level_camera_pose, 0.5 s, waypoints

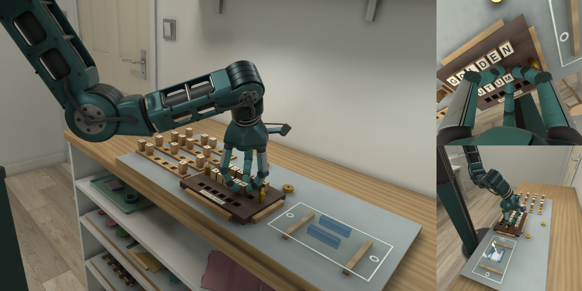R 80 338 617, 5 100 -5, -24 -3 -97, 19, tips 0 -18 153, 13 7 152, -17 10 153. Base. Camera 402, 2 37 93, 100 -6 0
R520585404505600495476497403019t500500500i500500500m500500500 B500500500

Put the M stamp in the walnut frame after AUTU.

R520585404505600495476497403030t500495499i507504501m496502500
